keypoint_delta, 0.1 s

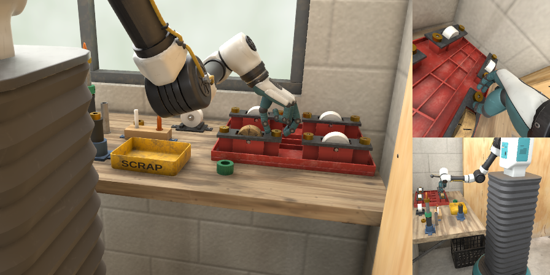R 186 322 974, 0 100 1, 99 0 -16, 31, tips 15 24 124, 24 70 125, 7 70 125, -10 40 66, -22 39 59. Base. Camera 406, 0 34 94, 100 -1 0

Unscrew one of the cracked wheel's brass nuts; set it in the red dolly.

R499501501506500523494500473t500500500i500501500m500500500r500501500l500500500 B500500500
